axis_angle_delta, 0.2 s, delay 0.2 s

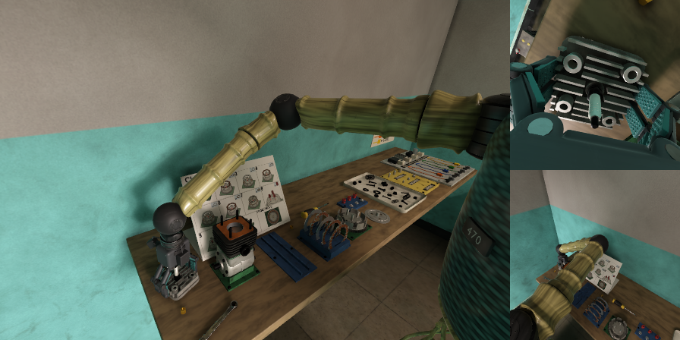R 796 -124 11, 1 0 -100, -33 -94 0, 100. Base. Camera 453 347 642, 21 -89 -41, -97 -24 4

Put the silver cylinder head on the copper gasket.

position: 0.1 0.0 7.1; rotation: 0.58 -0.81 0.00 0.1; gripper: 8.8
base: 0.0 0.0 0.0
